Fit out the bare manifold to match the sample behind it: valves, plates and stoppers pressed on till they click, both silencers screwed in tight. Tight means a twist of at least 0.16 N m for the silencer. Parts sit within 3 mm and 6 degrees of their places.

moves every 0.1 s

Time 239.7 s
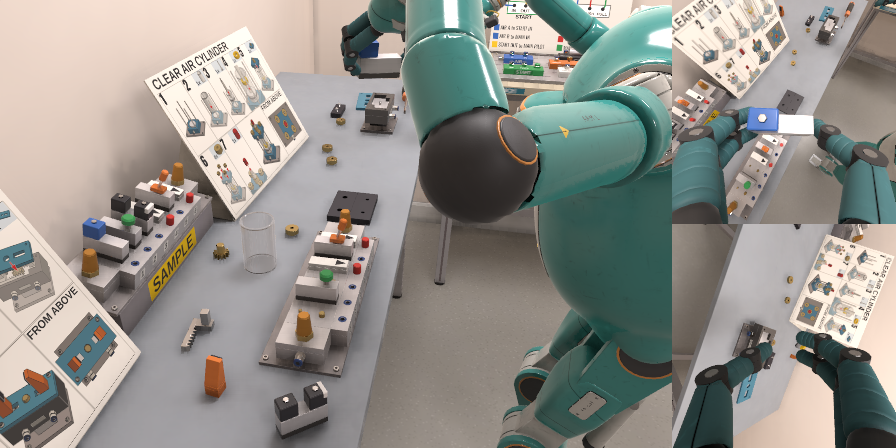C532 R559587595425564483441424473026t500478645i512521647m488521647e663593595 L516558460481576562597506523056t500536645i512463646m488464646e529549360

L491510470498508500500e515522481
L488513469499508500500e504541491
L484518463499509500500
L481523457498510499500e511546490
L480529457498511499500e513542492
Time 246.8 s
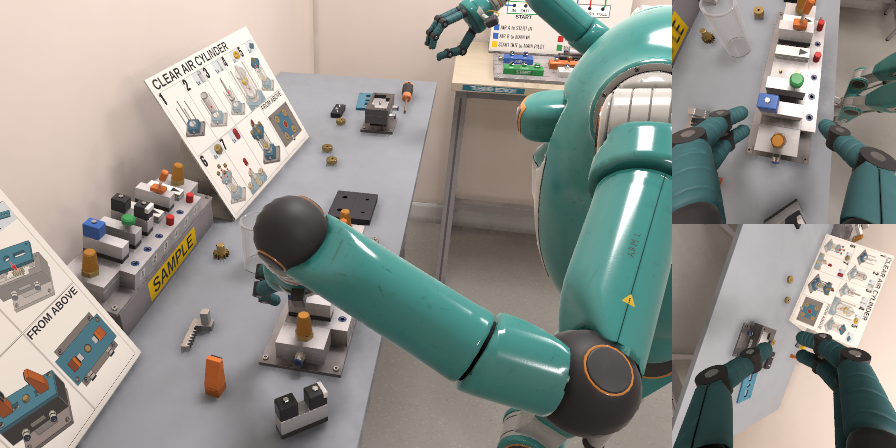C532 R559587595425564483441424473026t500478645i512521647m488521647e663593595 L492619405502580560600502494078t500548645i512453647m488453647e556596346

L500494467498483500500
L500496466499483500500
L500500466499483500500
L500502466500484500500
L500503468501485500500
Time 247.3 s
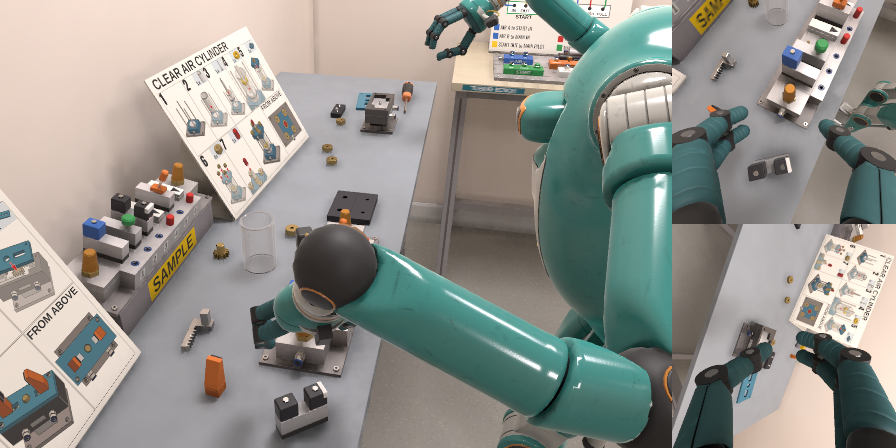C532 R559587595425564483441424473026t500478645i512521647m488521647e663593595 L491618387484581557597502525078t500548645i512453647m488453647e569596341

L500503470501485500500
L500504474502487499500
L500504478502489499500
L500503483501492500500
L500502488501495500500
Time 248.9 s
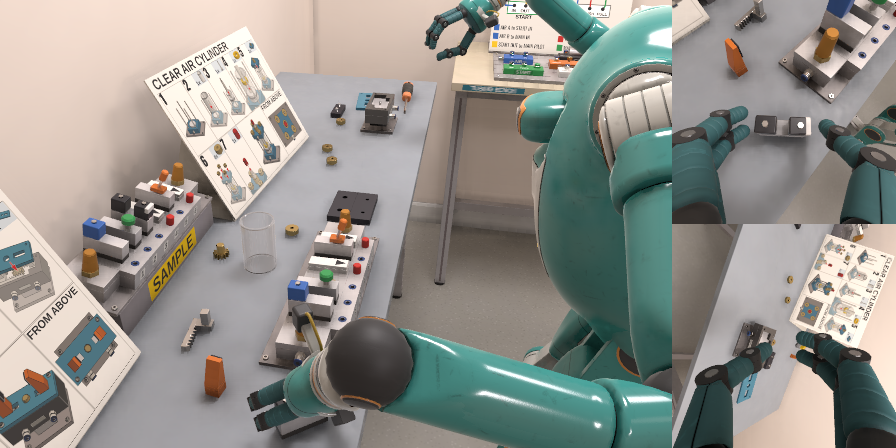C532 R559587595425564483441424473026t500478645i512521647m488521647e663593595 L491632373472579555589500546078t500548645i512453647m488453647e580604342

L500518500e502510506
L500511500
L500506500
hold
hold
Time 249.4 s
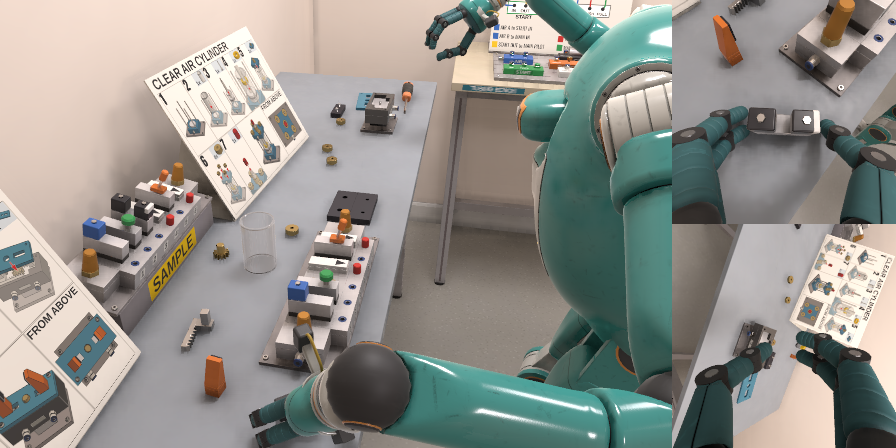C532 R559587595425564483441424473026t500478645i512521647m488521647e663593595 L491638373472579555589500546078t500548645i512453647m488453647e580607344

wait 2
L500501499t500494500i500505500m500505500
L500502499499500499500
Li500505500m500505500
L500500500500500500500t500495500i500505500m500505500
Lt500495500i500505500m500505500
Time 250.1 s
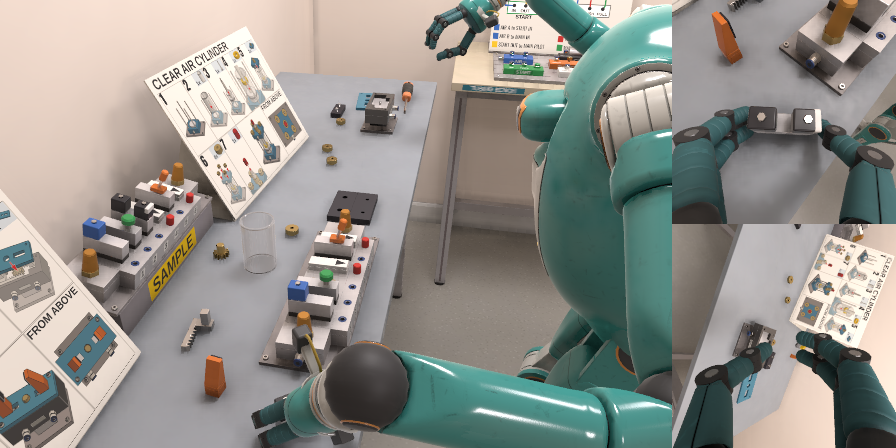C532 R559587595425564483441424473026t500478645i512521647m488521647e663593595 L491639373472579554589500546066t500541645i512458647m488459646e580606343

Lt500495500i500505500m500505500
Lt500495500i500505500m500505500
Lt500501500i500505500m500501500
Lt500491499i500507499m500507499
Lt500480496i500514498m500514498
Lt500472492i500520496m500520496
Lm500520496
Lt500473492i500522495m500522495
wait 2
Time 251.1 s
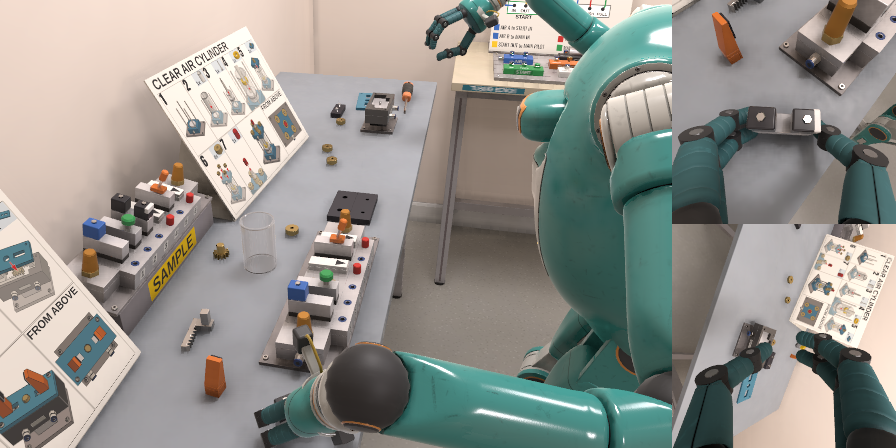C532 R559587595425564483441424473026t500478645i512521647m488521647e663593595 L491639373472579554589500546056t500536645i512463646m488463646e580606343

L500490500
L501479501
L501468505499501501500
L501461511498503501500
L502458520497505502500
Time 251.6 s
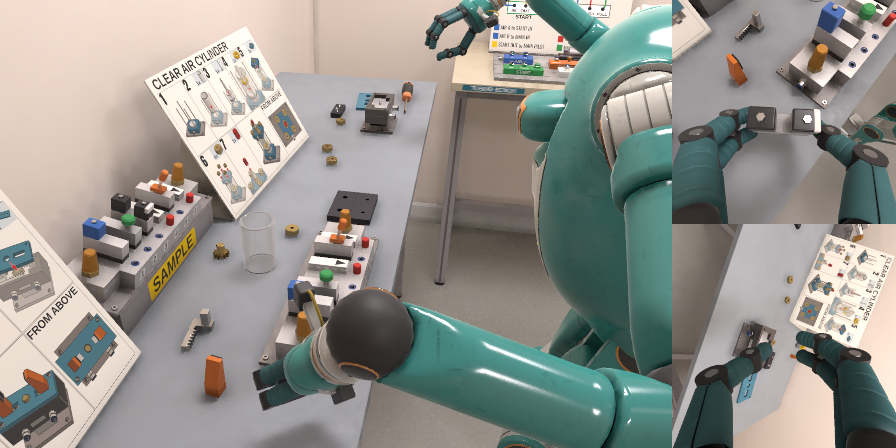C532 R559587595425564483441424473026t500478645i512521647m488521647e663593595 L491624376473580553590502543056t500536645i512463646m488463646e578601341

L503460529496508503500
L503465538495511504500
L503470543495513503500e474486501
L503476547496515502500
L503481549497516500500
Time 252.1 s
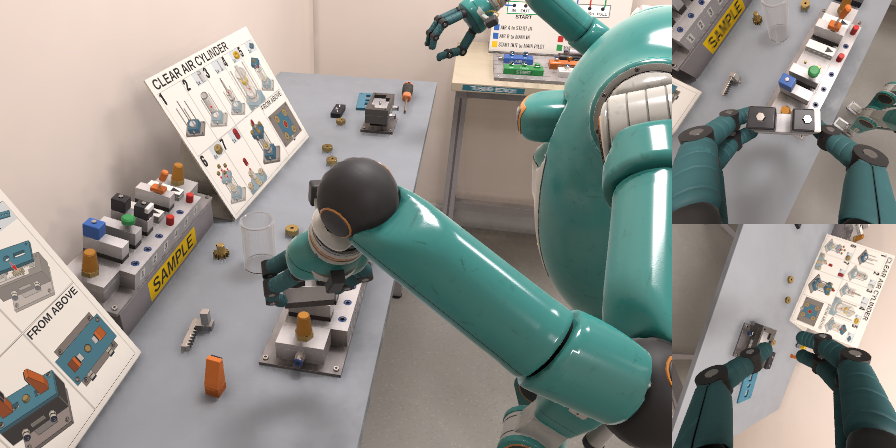C532 R559587595425564483441424473026t500478645i512521647m488521647e663593595 L493608399480583552597510521056t500536645i512463646m488463646e567593340

L503486549499517499500
L503492549501517498500
L503500548503517496500
L502507545504517495500
L501518539506515495500
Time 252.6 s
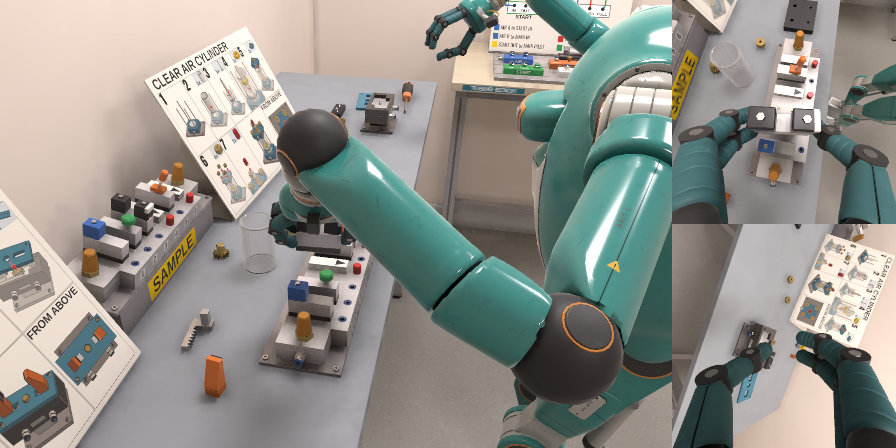C532 R559587595425564483441424473026t500478645i512521647m488521647e663593595 L495607424503582557599504490056t500536645i512463646m488463646e549585346

L501527532506512496500
L501532521505508497500
L501531511503504498500
L501526504
L500519501
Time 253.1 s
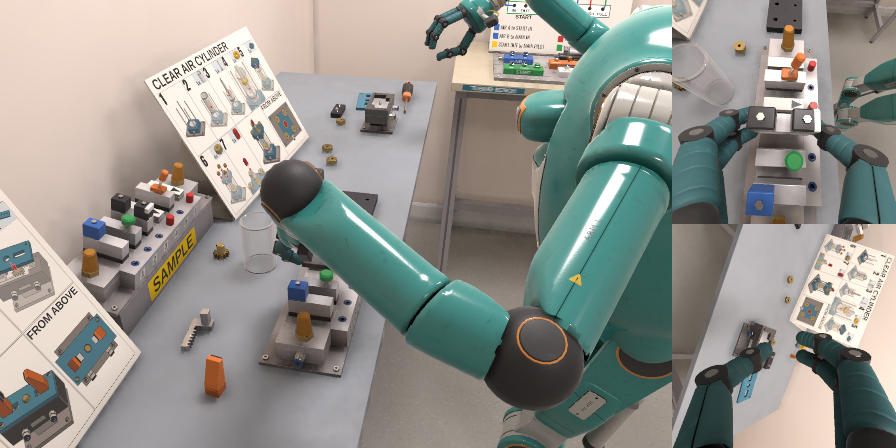C532 R559587595425564483441424473026t500478645i512521647m488521647e663593595 L496622432513578561598500480056t500536645i512463646m488463646e545594352

L500510500
L500504500
L500501500
hold
hold
L500503500500501501500
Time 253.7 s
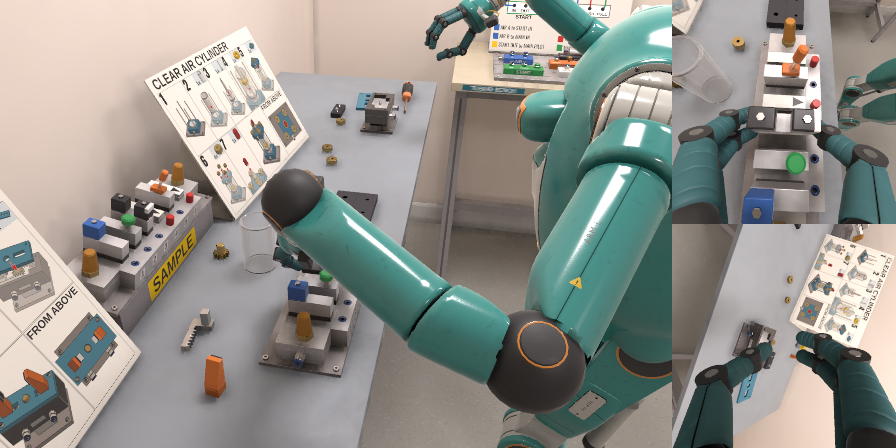C532 R559587595425564483441424473026t500478645i512521647m488521647e663593595 L496624432512578561598500480056t500536645i512463646m488463646e546596352

L500506500501501502500
L500507499
L500505499500500501500
hold
L500501501
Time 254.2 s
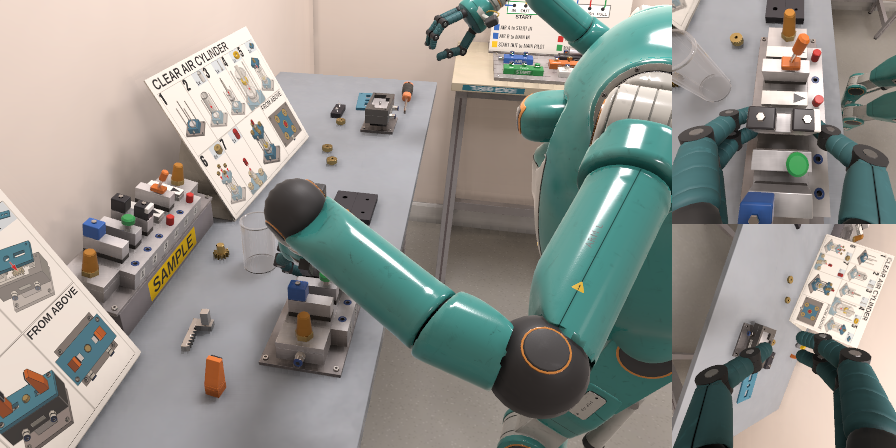C532 R559587595425564483441424473026t500478645i512521647m488521647e663593595 L496627432511578561598502479056t500536645i512463646m488463646e547597352

hold
hold
hold
L500499500499500500500
L500500500497500500500
L500501500
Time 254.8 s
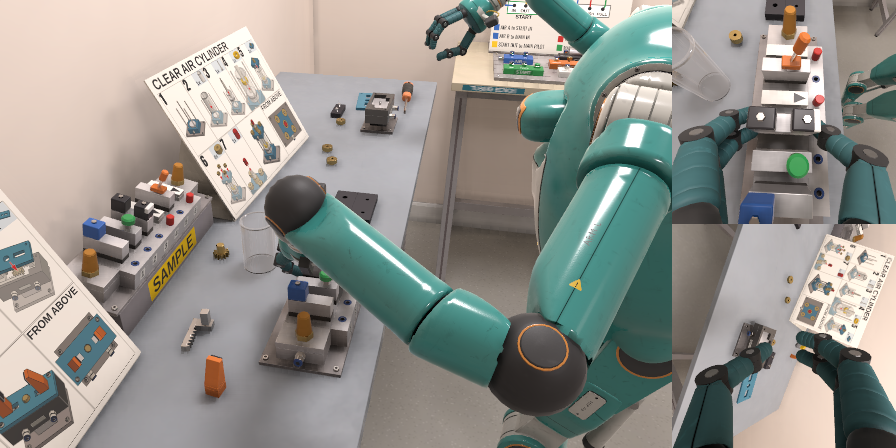C532 R559587595425564483441424473026t500478645i512521647m488521647e663593595 L496627432511580559598502479056t500536645i512463646m488463646e546596352

L500502500
L500502500
L500502500
L500504500
L500506500
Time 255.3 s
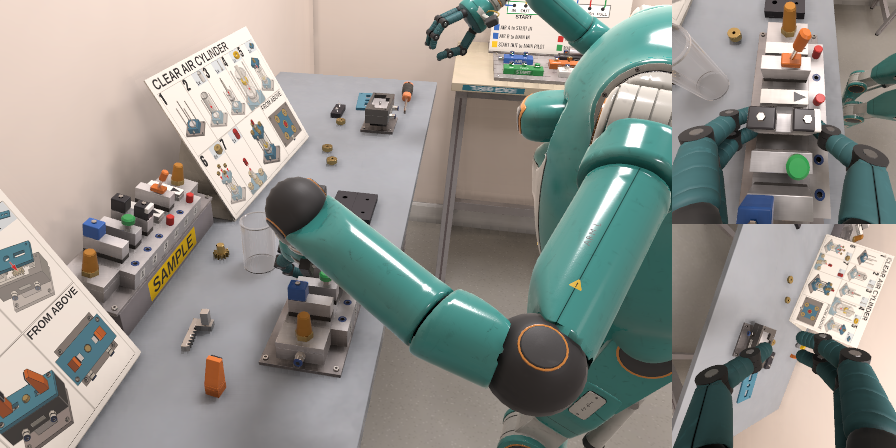C532 R559587595425564483441424473026t500478645i512521647m488521647e663593595 L496628432511580559598502479056t500536645i512463646m488463646e546597352

L500507500
L500509500499500500500
L500510500
L500511500
L500513499
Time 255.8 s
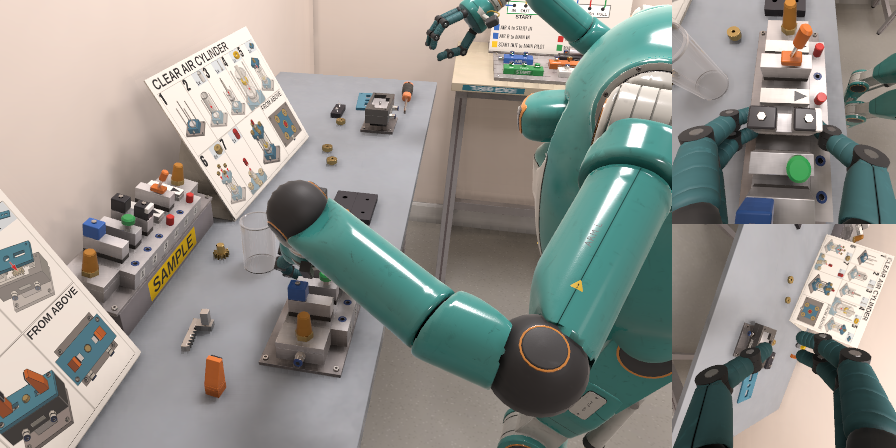C532 R560587595425564483441424473026t500478645i512521647m488521647e663593595 L496630433511580559598503479056t500537645i512464646m488464646e547597353

L500515499
L500515500
L500516500
L500516500
hold
L501511500
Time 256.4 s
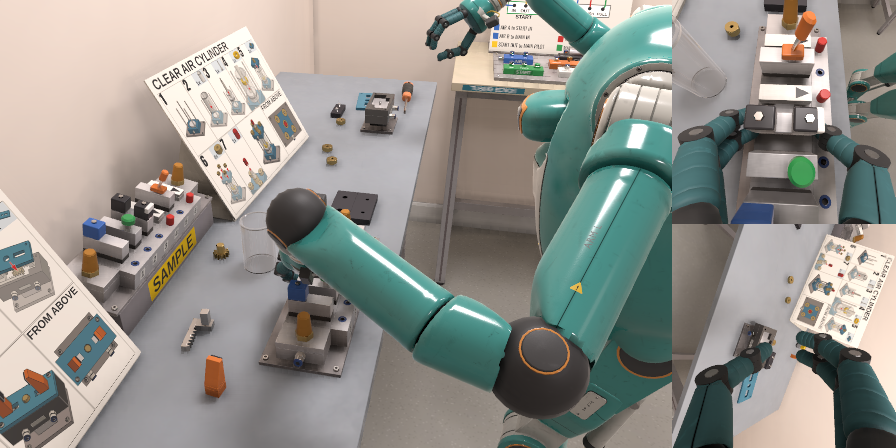C532 R560587595425564483441424473026t500478645i512521647m488521647e663593595 L496632433511580559598502479056t500537644i512464646m488464646e547598353

L501509500
L501506500
L501504500
L500502500
L500500500
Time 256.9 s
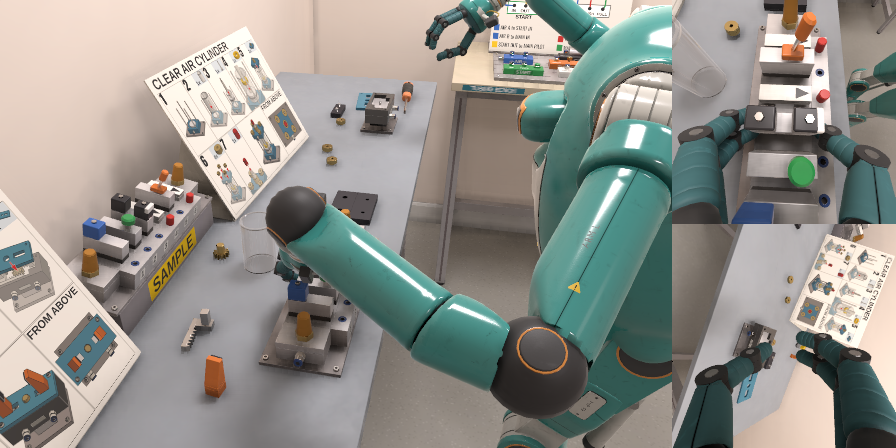C532 R559587595425564483441424473026t500478645i512521647m488521647e663593595 L496631433511580559598502479056t500537644i512464646m488464646e547598353

L501498500
L501496500
L500495500
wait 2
L500498500t500486498i500511499m500511499
L500499500t500500499i500501500m500501500
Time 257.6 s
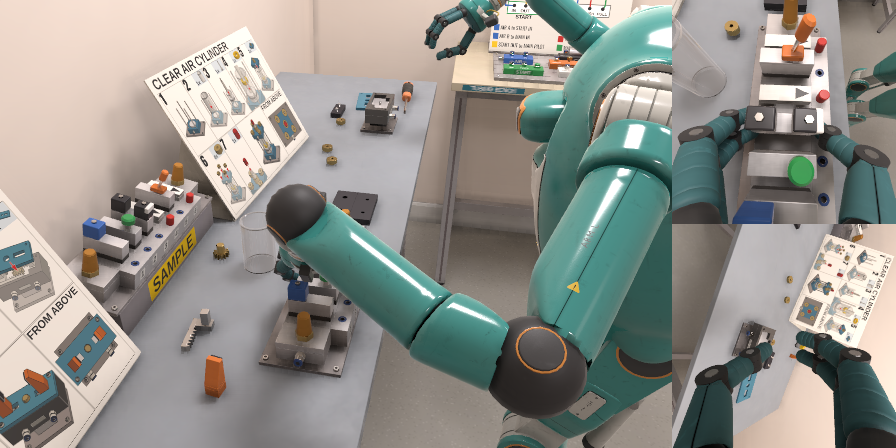C532 R559587595425564483441424473026t500478645i512521647m488521647e663593595 L496631433511580558598502479057t500537645i512464646m488464646e547597353

Lt500501500i500499500m500499500
L500498500t500502500i500497500m500497500
L501492499t500503500i500496500m500496500
L501483499t500507500i500492500m500492500
L502472500499499500500t500507500e494490499
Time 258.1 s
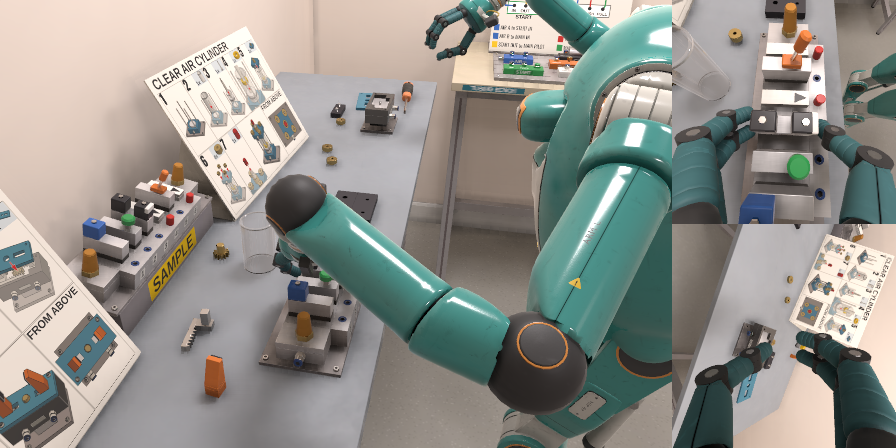C532 R559587595425564483441424473026t500478645i512521647m488521647e663593595 L496626433511580559598502479067t500542645i512459646m488459646e546595352

L505464502
L512458505497500500500
L519457510494500501500
L528465517490500502500
L534475524488500502500
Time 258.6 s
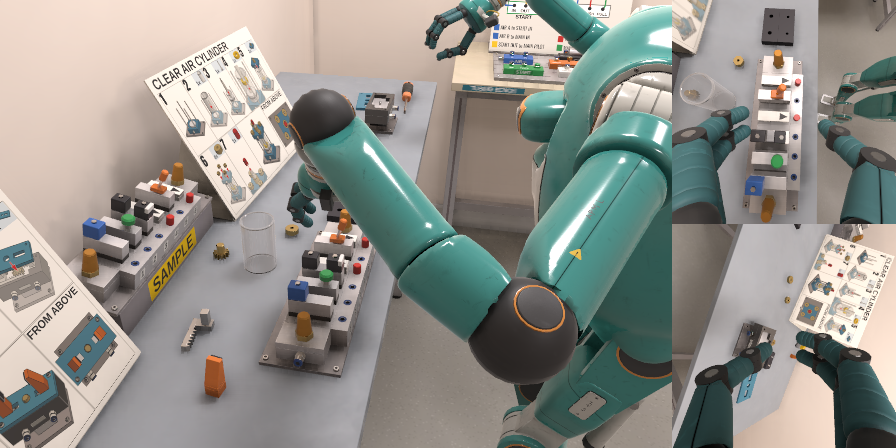C532 R559587595425564483441424473026t500478645i512521647m488521647e663593595 L504606437508586551598502480076t500547645i512454646m488454646e540583351

L532489530486500502500
L526500533484500503500e464483531
L515508537484500504500e456502549
L505513541484500504500
L495518542484500503500e460500563
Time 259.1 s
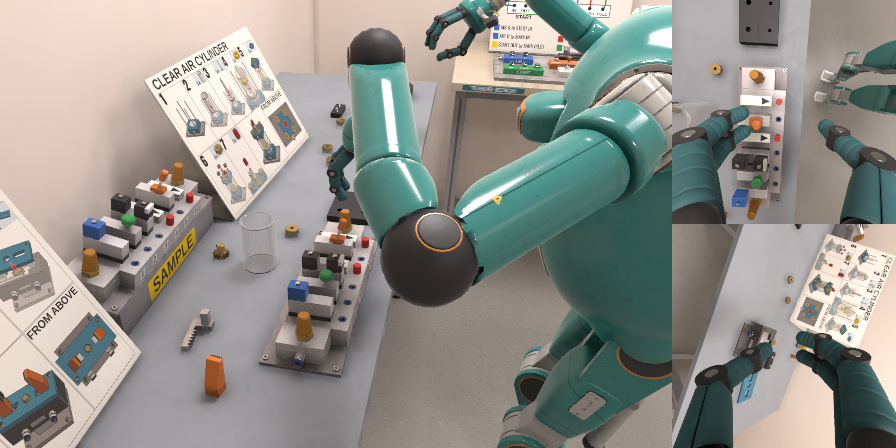C532 R559588595426565483441424473026t500478645i512521647m488521647e663593595 L515607455503597524598502479076t500547645i512454646m488454646e520578372

L487517539486499503500e470485556
L484517533488499503500e479484546
L483515526491500502500e486488537
L486511519494500502500e491490526
L489508513496500501500e494494517
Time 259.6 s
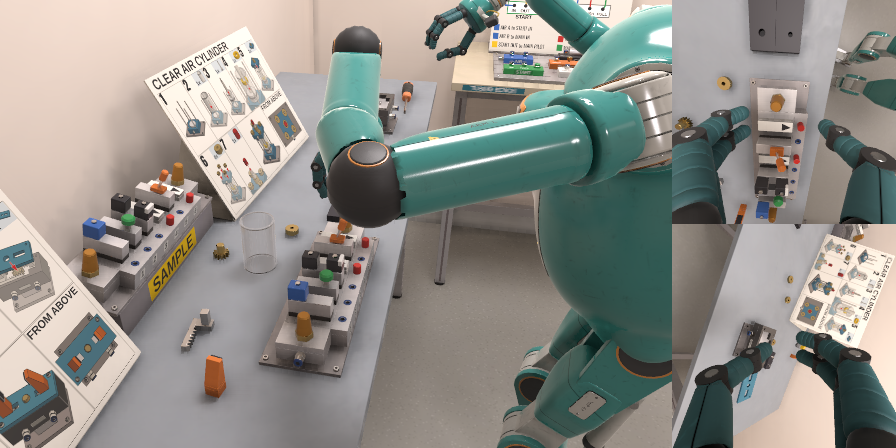C532 R559587595425564483441424473026t500478645i512521647m488521647e663593595 L507615471498600503598502479076t500547645i512454646m488454646e509571396

L493505507
hold
L499500501500500501500
hold
hold
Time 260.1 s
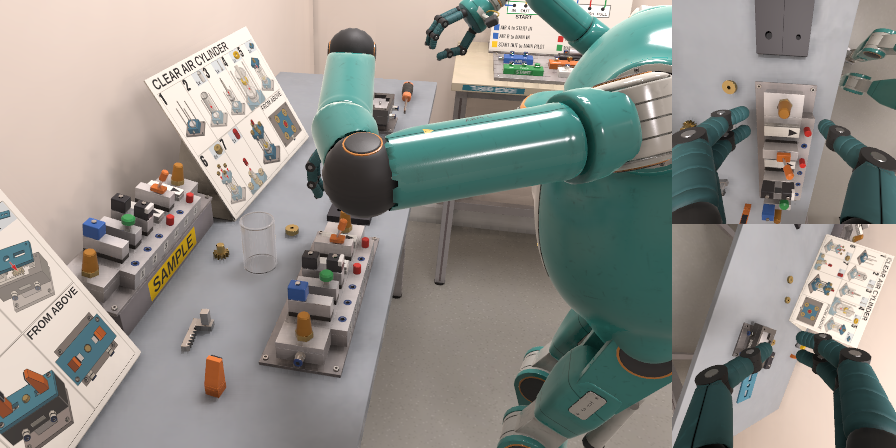C532 R559587595425564483441424473026t500478645i512521647m488521647e663593595 L505616473498600501598502479076t500547645i512454646m488454646e508571399

hold
L500509499t500491500i500508500m500508500
L500518499t500487500i500512500m500513500
L500523499t500487500i500512500m500512500
L500524500t500488500i500512500m500512500
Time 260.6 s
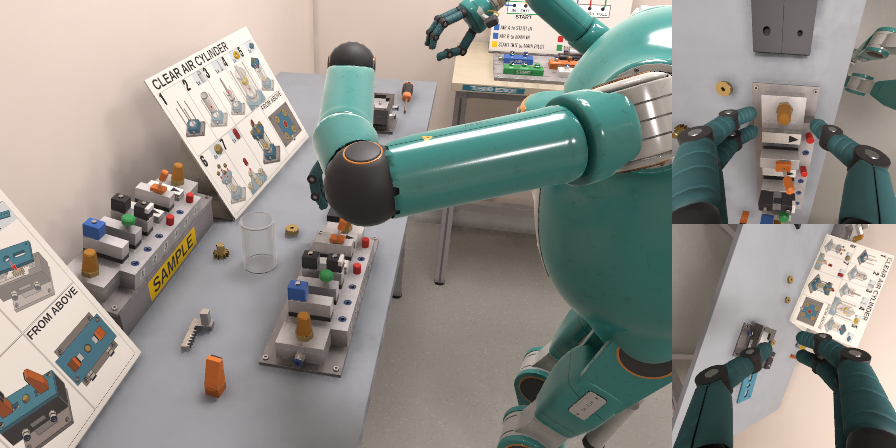C532 R559587595425564483441424473026t500478645i512521647m488521647e663593595 L505622472498600501598502479055t500536645i512464646m488465646e509574398

L500520500t500489500i500512500m500512500
L500513500t500498500i500502500m500502500
L500506500t500490498i500508499m500508499
Lt500498500i500502500m500501500
Lt500491498i500508498m500508498
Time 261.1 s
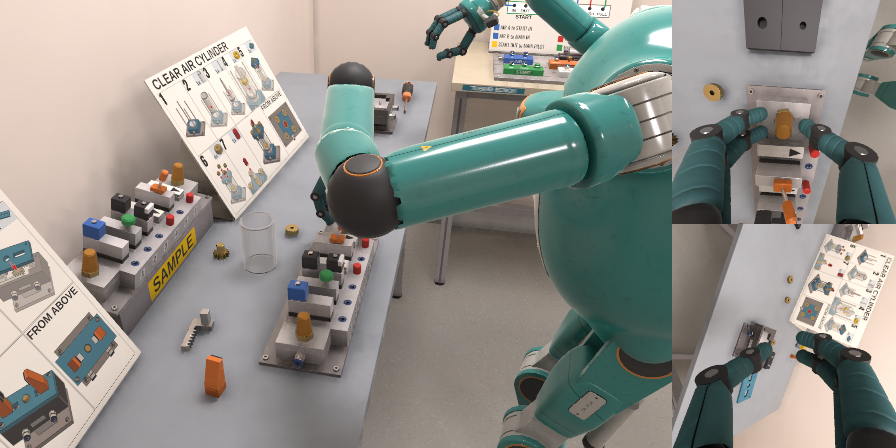C532 R559587595425564483441424473026t500478645i512521647m488521647e663593595 L505629472498600501598502479032t500524644i512475646m488475646e509577397

Lt500500501i500502500m500502500
Lt500495499i500504499m500504499
Lt500503501i500499501m500499501
Lt500497500i500503500m500502500
Lt500503501i500499501m500498501
Lt500499501i500502501m500502501
L501501499t500497501i500503501m500503501
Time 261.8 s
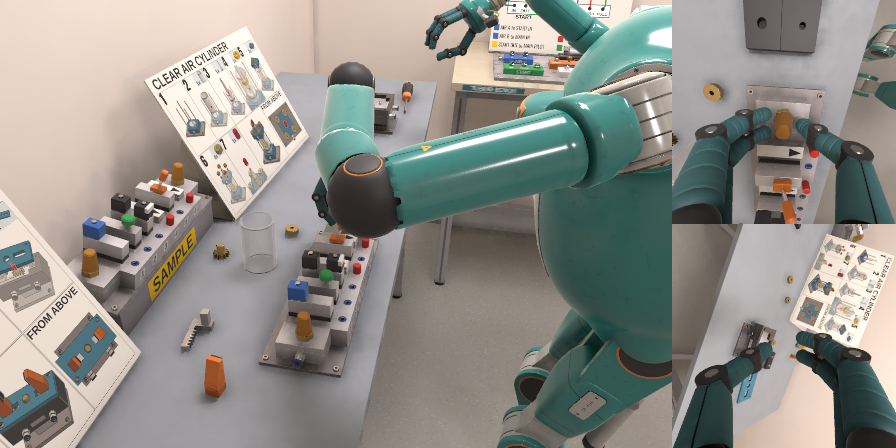C532 R559587595425564483441424473026t500478645i512521647m488521647e663593595 L505629472498600501598502479027t500522645i512478646m488478646e509577397

Li500505500m500504500
Lt500496500i500505500m500505500
Lt500495500i500505500m500505500
Lt500495500i500505500m500505500
L500500500500501500500t500495500i500505500m500505500
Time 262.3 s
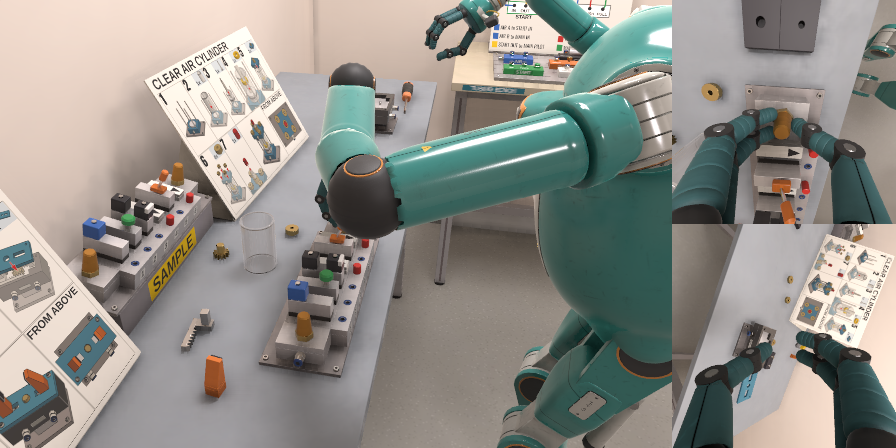C532 R559587595425564483441424473026t500478645i512521647m488521647e663593595 L505629472498600501598502479014t500516646i512485647m488485647e509577397

Lt500501500i500506500m500505500
Lt500495498i500504498m500503499
L500500500500501500500t500485493i500511495m500510495
L501500500500503500500t500476488i500517492m500516492
L500500500500507500500t500475487i500518492m500518492
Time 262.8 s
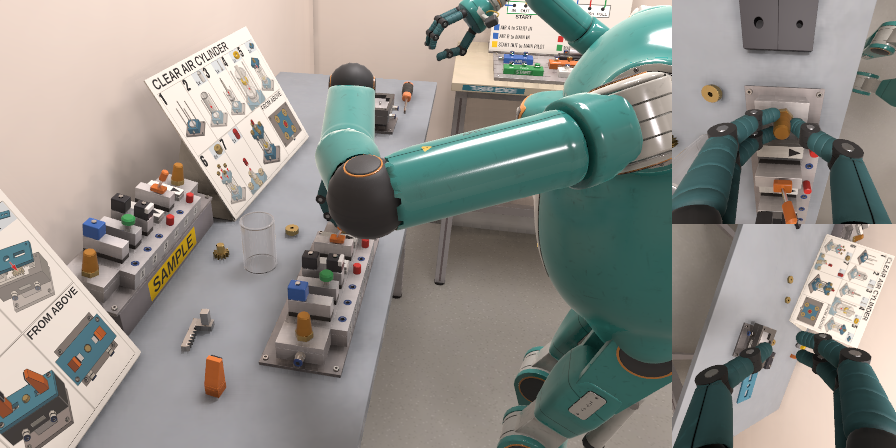C532 R559587595425564483441424473026t500478645i512521647m488521647e663593595 L505629472498600501597503476009t500513645i512488646m488488646e509577397

L500499500500511500500i500519491
L499499500499515500500
L499499500499517500500
L499499499500516500500i500518492
L499499499500515500500
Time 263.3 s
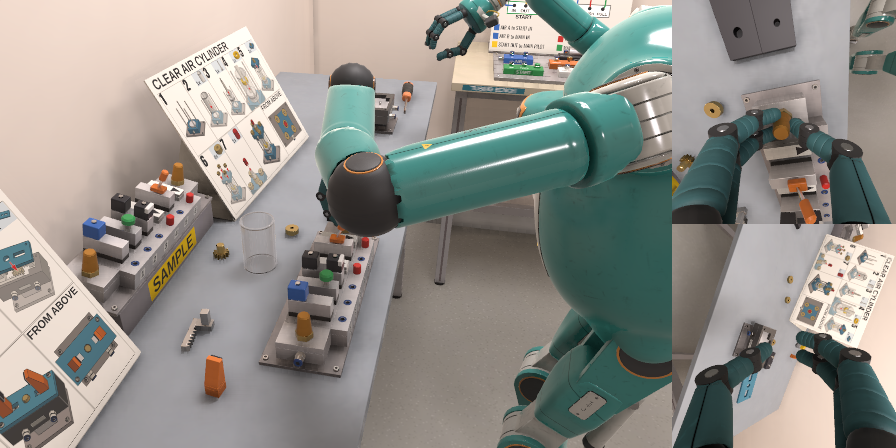C532 R559587595425564483441424473026t500478645i512521647m488521647e663593595 L505629472498600501588502453008t500513645i512488646m488488646e509576397

L499499500500510500500
L499499500500505500500
L500500500500503500500
L500500501500503500500
L500500501500503500500
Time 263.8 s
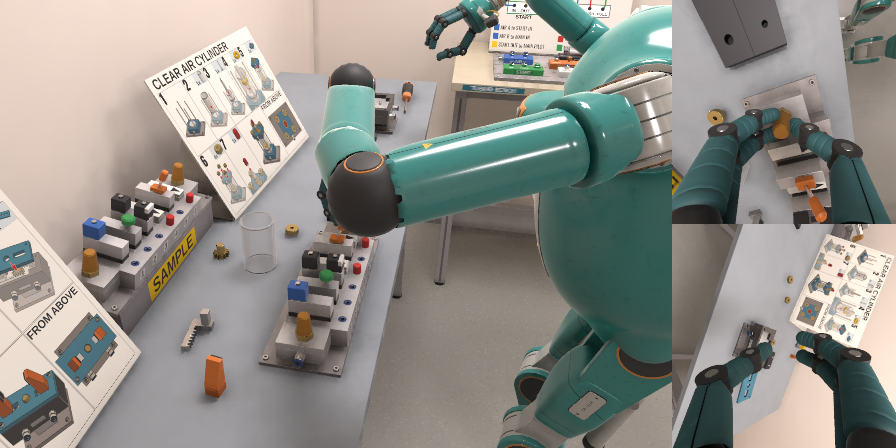C532 R559587595425564483441424473026t500478645i512521647m488521647e663593595 L505629472498600501582502443008t500513645i512488646m488489646e509576396

L500500501500503500500
hold
L500500501500502500500
hold
hold
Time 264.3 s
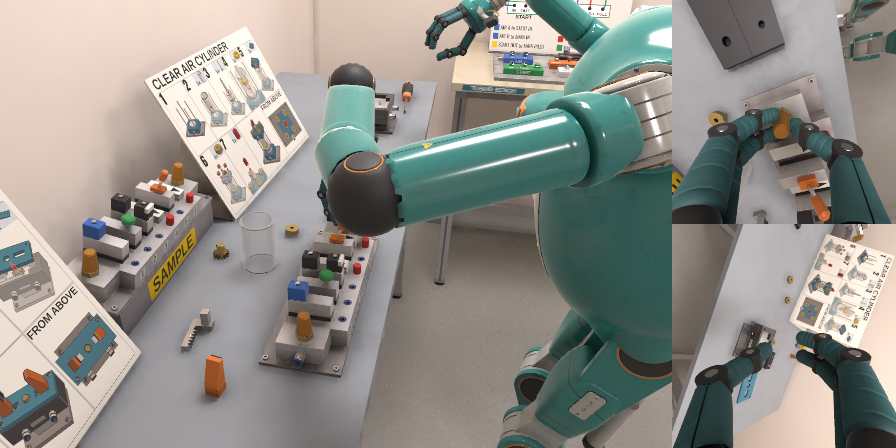C532 R559587595425564483441424473026t500478645i512521647m488521647e663593595 L505629472498600501581502441008t500513645i512488647m488489646e509576396

L500500501500506500500
L500500501499512500500
L500500501499515500500
L500500501500515500500i500520491m500515493
L500500501500513500500
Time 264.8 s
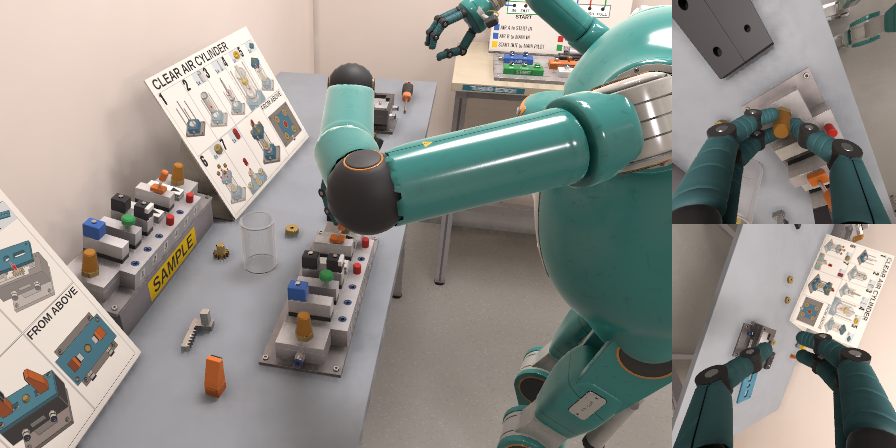C532 R559587595425564483441424473026t500478645i512521647m488521647e663593595 L505629471498600501568502427007t500513645i512487647m488490646e509575396

L501500501500510500500
L501500502500507500500i500522490m500513493
L501500502500505500500
hold
hold
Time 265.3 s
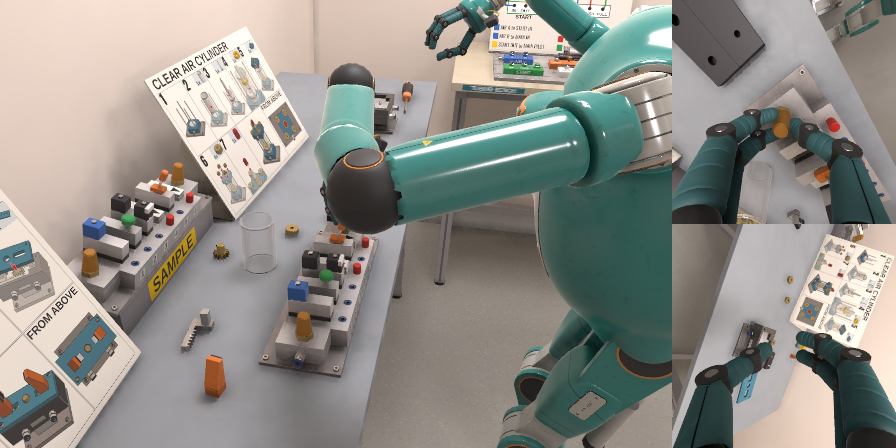C532 R559587595425564483441424473026t500478645i512521647m488521647e663593595 L505629471497600500560502420007t500513645i512486647m488491646e509575396

L500500500500500500500
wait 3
Lt500480490i500520491m500511494
L500500501t500492497i500509497m500504498
L501499502500502500500t500501500i500499500m500499500
Lt500502500i500498500m500498500
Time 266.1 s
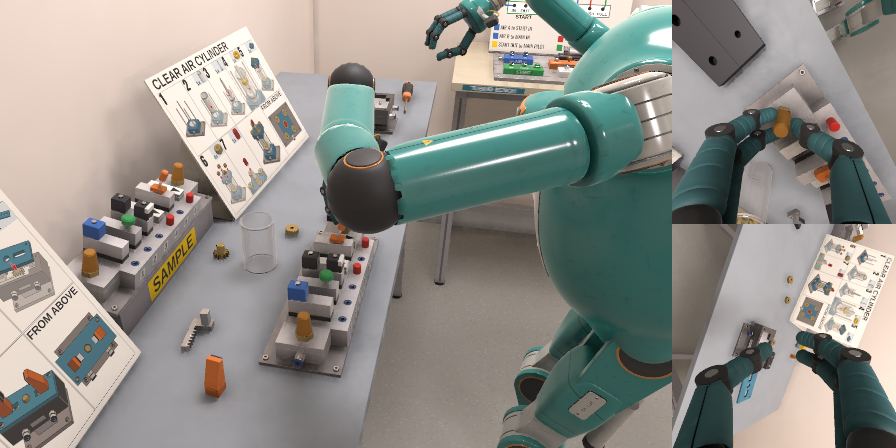C532 R559587595425564483441424473026t500478645i512521647m488521647e663593595 L505629471497600501560502420010t500515645i512484647m488490646e509575396

L501500502t500502500i500497500m500496500
Lt500503500i500496500m500495500
Lt500506500i500495500m500490501
Lt500507500m500490501
Lt500504500m500493500
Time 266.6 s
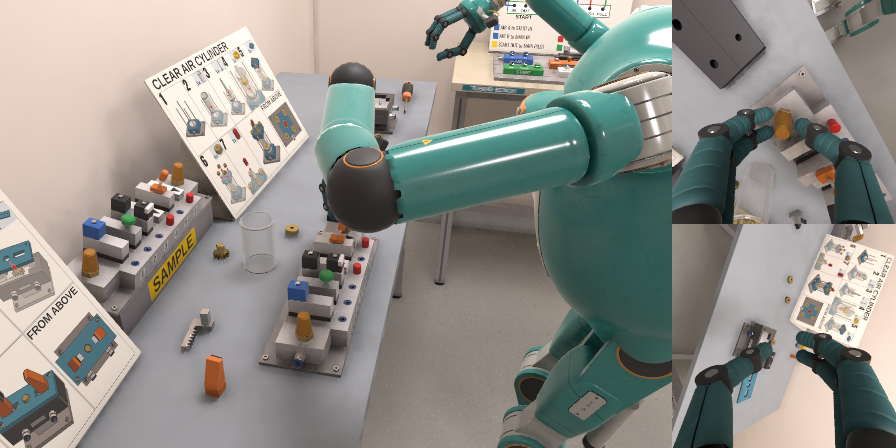C532 R559587595425564483441424473026t500478645i512521647m488521647e663593595 L505629472497600501559502420026t500522645i512479647m488480647e509575397

Lm500498500
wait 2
L500499500
L500492499
L501483498501499500500
L504475494504495501500
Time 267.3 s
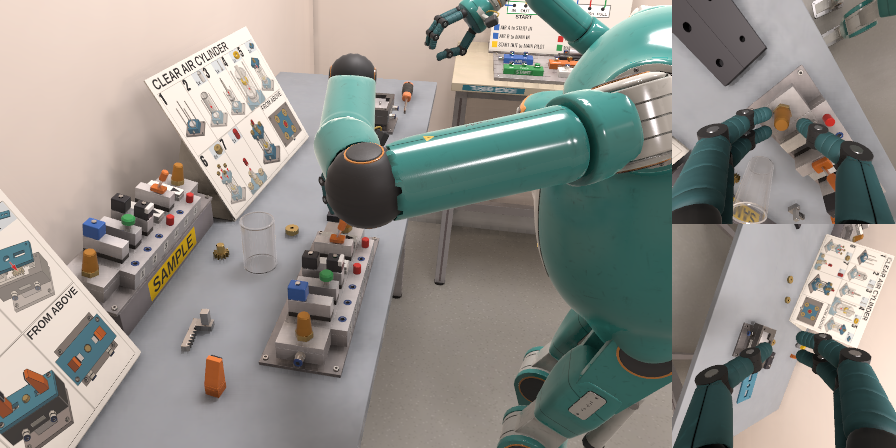C532 R559587595425564483441424473026t500478645i512521647m488521647e663593595 L505624471497600502560503420027t500522645i512479647m488479646e509573396

L507470489506492502500
L508470484508489503500
L507474482510487503500
L506478482511486503500
L505480482511486502500
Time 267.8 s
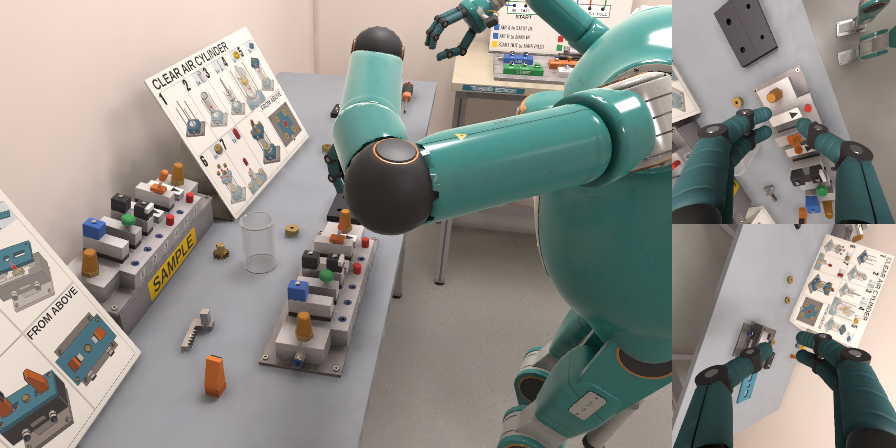C532 R559587595425564483441424473026t500478645i512521647m488521647e663593595 L509609463489598518576520438027t500522645i512479647m488479646e514565381

L503481483511486501500
L501482483511486500500
L499484483512486500500
L497485484512486500500
L495485484512487499500
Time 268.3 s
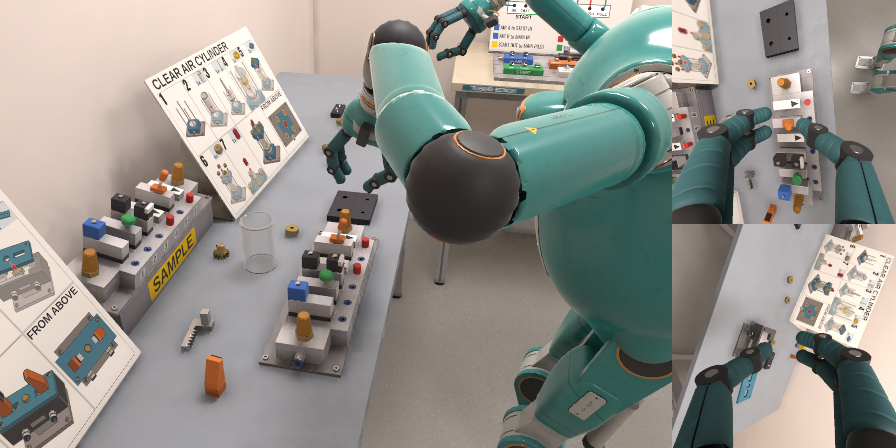C532 R559587595425564483441424473026t500478645i512521647m488521647e663593595 L508600454481592535589531466027t500522645i512479647m488479646e527555362

L493485485512487498500
L491486485512487497500
L490487485512488497500
L487487486513488496500
L485487487513488496500
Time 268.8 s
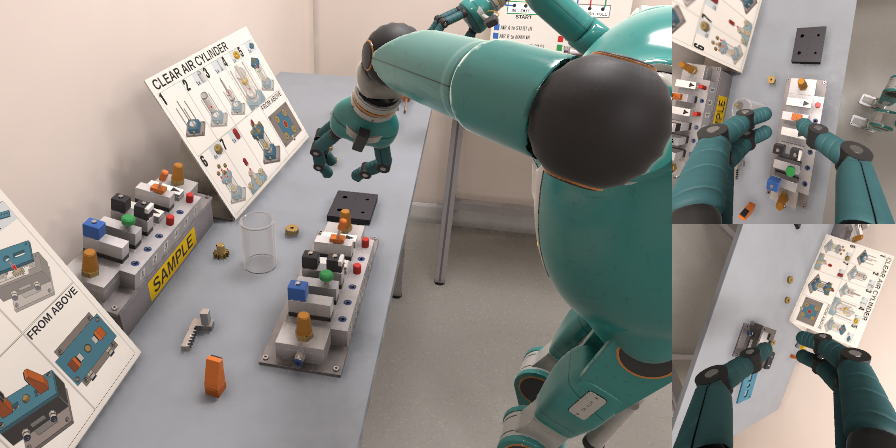C532 R559587595425564483441424473026t500478645i512521647m488521647e663593595 L503593447477583550595529496027t500522645i512479647m488479646e546536351

L482487487512488495500
L481488487512488495500
L478489487513488494500
L476490487513488494500
L474491488512489493500
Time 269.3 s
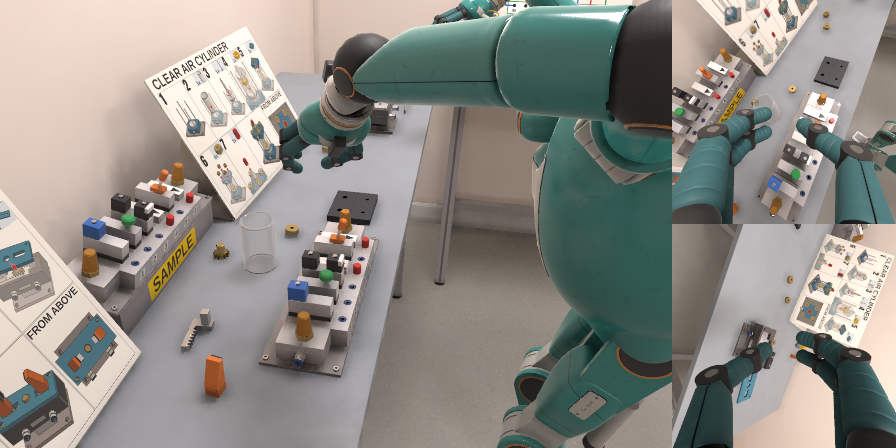C532 R559587595425564483441424473026t500478645i512521647m488521647e663593595 L491586440472573562596517523027t500522645i512479647m488479646e556526350

L473492489512490493500
L475496491511491493500
L478499493509493494500
L482504495507495496500
L487509496505496497500
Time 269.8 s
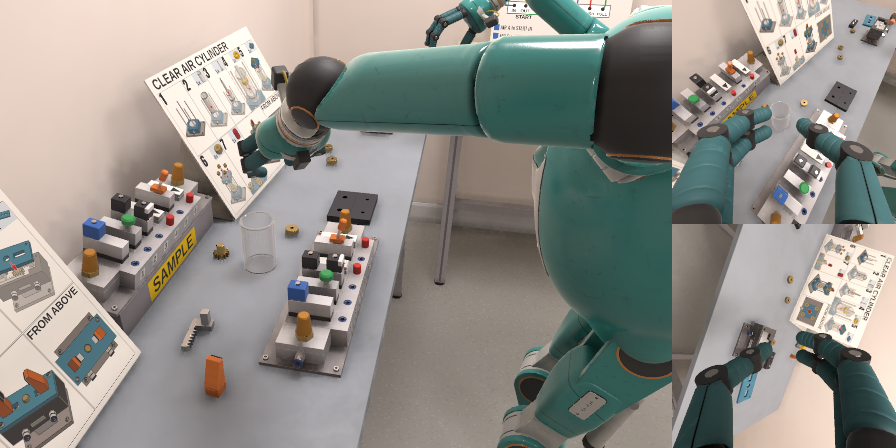C532 R559587595425564483441424473026t500478645i512521647m488521647e663593595 L479586436471565570593501537027t500522645i512479647m488479646e553530349

L493508498
hold
L500500500500500500500
hold
hold
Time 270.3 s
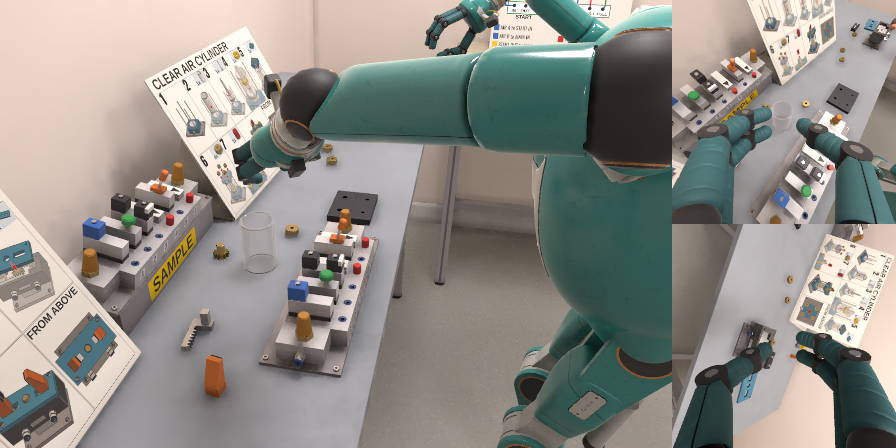C532 R559587595425564483441424473026t500478645i512521647m488521647e663593595 L478587436471564571592500538027t500522645i512479647m488479646e552531349

hold
hold
hold
hold
hold
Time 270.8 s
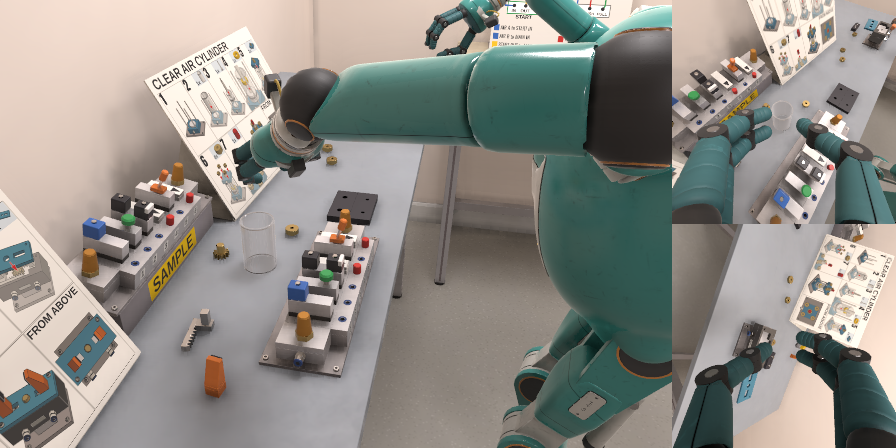C532 R559587595425564483441424473026t500478645i512521647m488521647e663593595 L478587436471564571592500538027t500522645i512479647m488479646e552531349

done
